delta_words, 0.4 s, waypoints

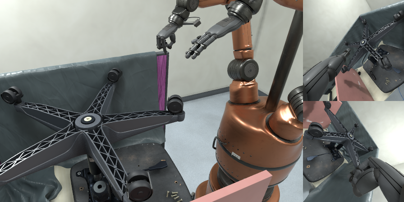R 62 321 917, 0 100 0, -85 0 -52, 0, tips 18 37 67, 14 40 105, 5 37 62, -9 33 56. L 178 230 625, -2 100 0, 93 1 37, 24, tips 47 -87 63, 22 -118 85, 3 -129 85, -15 -121 82. Camera 1593, 0 52 85, 100 -1 0

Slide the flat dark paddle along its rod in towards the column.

R left 5 down 133 near 69 ccw 19t500500501i500500500m500500501r500500500 L left 101 down 56 near 3 tipnear 1 cw 9 tipleft 3 open 1t500500500i500497496m500500500r500500500
